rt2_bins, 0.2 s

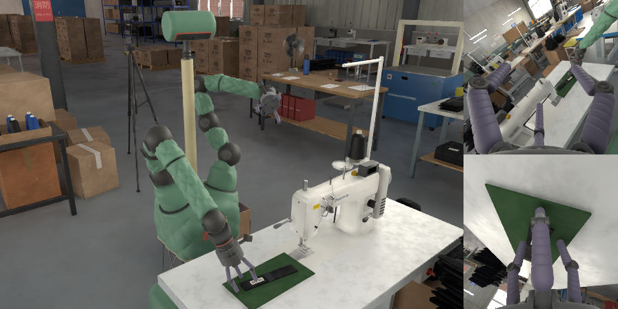R 614 -194 24, 32 27 -91, -69 -59 -42, 70. L 304 199 490, 78 -62 -7, -62 -79 -2, 102. Camera 1444 -875 913, -74 56 -37, 60 80 0

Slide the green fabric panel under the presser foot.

0 116 140 128 127 128 122 79 128 128 128 128 128 128 0
